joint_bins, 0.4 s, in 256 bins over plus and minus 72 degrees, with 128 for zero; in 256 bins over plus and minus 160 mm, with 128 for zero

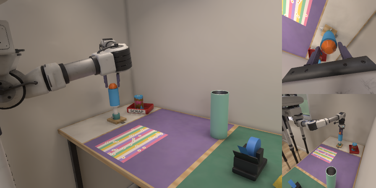R joints 36 97 -82 86 -84 98 -156, 798 78 1018, 0 0 -100, -46 89 0, 58. Torso joints 657. Base. Camera -19 -624 1232, 82 52 -25, 52 -85 -7

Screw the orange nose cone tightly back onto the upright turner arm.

128 128 128 128 128 128 127 41 128 128 128 128
